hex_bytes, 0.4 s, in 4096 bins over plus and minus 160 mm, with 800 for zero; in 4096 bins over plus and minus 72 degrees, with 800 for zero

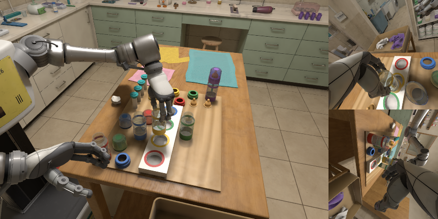R -158 447 274, 88 42 -20, 15 16 98, 78, tips 11 4 134, 25 98 136, 6 98 135, -11 99 131. L -7 486 560, 0 100 1, -55 -1 83, 46, tips 13 -18 134, 26 -80 135, 7 -80 135, -11 -46 60. Base. Camera 1499, 1 64 77, 100 -2 0

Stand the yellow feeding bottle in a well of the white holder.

8027FB7FE80080080040580080080080080080080080080080080080085970B8A1800800800B30800800800800800800800800800800800800800800800
